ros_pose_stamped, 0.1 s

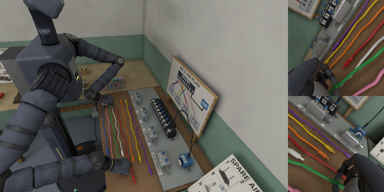R 308 -381 30, 4 0 -100, 99 10 4, 1, tips 17 35 106, 19 56 108, 7 45 63, -10 43 56, -22 41 51. L 259 123 34, 0 35 -94, -99 -10 -4, 1, tips 18 -34 106, 18 -56 108, 6 -45 63, -10 -43 56, -22 -42 51. Base. Camera 304 -762 843, 19 75 -63, 98 -21 4
right_pose: {position: {x: 0.3081, y: -0.3808, z: 0.0299}, orientation: {x: 0.671, y: 0.741, z: 0.014, w: 0.012}}
right_gripper: {position: 0.0009}
right_thumb: {thumb_x: 0.0173, thumb_y: 0.0347, thumb_z: 0.1059}
right_index: {index_x: 0.0188, index_y: 0.0561, index_z: 0.1077}
right_middle: {middle_x: 0.0068, middle_y: 0.0451, middle_z: 0.0626}
right_ring: {ring_x: -0.0100, ring_y: 0.0431, ring_z: 0.0557}
right_little: {little_x: -0.0220, little_y: 0.0415, little_z: 0.0508}
left_pose: {position: {x: 0.2594, y: 0.1232, z: 0.0342}, orientation: {x: -0.731, y: 0.659, z: 0.119, w: 0.133}}
left_gripper: {position: 0.0014}
left_thumb: {thumb_x: 0.0175, thumb_y: -0.0345, thumb_z: 0.1060}
left_index: {index_x: 0.0185, index_y: -0.0564, index_z: 0.1081}
left_middle: {middle_x: 0.0064, middle_y: -0.0454, middle_z: 0.0626}
left_ring: {ring_x: -0.0105, ring_y: -0.0427, ring_z: 0.0564}
left_little: {little_x: -0.0221, little_y: -0.0415, little_z: 0.0514}
base: {forward: 0.0000, left: 0.0000, turn_left: 0.000}

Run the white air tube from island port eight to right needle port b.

right_pose: {position: {x: 0.3085, y: -0.3798, z: 0.0058}, orientation: {x: 0.671, y: 0.741, z: 0.014, w: 0.013}}
right_gripper: {position: 0.0000}
right_thumb: {thumb_x: 0.0178, thumb_y: 0.0406, thumb_z: 0.1035}
right_index: {index_x: 0.0197, index_y: 0.0509, index_z: 0.1052}
right_middle: {middle_x: 0.0068, middle_y: 0.0452, middle_z: 0.0625}
right_ring: {ring_x: -0.0103, ring_y: 0.0425, ring_z: 0.0560}
right_little: {little_x: -0.0216, little_y: 0.0415, little_z: 0.0511}
left_pose: {position: {x: 0.2590, y: 0.1240, z: 0.0068}, orientation: {x: -0.731, y: 0.659, z: 0.119, w: 0.131}}
left_gripper: {position: 0.0004}
left_thumb: {thumb_x: 0.0185, thumb_y: -0.0390, thumb_z: 0.1040}
left_index: {index_x: 0.0196, index_y: -0.0503, index_z: 0.1042}
left_middle: {middle_x: 0.0065, middle_y: -0.0449, middle_z: 0.0629}
left_ring: {ring_x: -0.0106, ring_y: -0.0429, ring_z: 0.0561}
left_little: {little_x: -0.0216, little_y: -0.0416, little_z: 0.0515}
